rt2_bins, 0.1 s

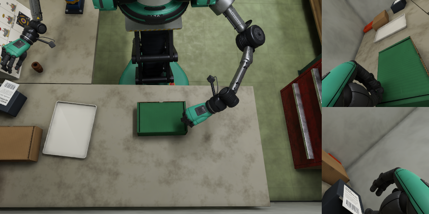R 262 -656 145, 52 -52 -68, 64 -29 71, 33, tips 15 23 125, 24 71 125, 6 71 126, -10 40 66, -21 39 60. L 544 112 126, 5 -19 -98, -27 94 -20, 0, tips 15 -41 124, 23 -50 125, 6 -49 125, -10 -41 60, -22 -40 55. Base. Camera 831 -54 1111, -33 5 -94, 7 100 3

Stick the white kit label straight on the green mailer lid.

0 128 128 128 128 128 128 168 128 128 128 128 128 128 128 128 128 128 128 128 128 128 128 131 129 128 129 129 119 255 128 128 128 128 128 128 128 128 128 128 128 128 128 128 128 128 128 128
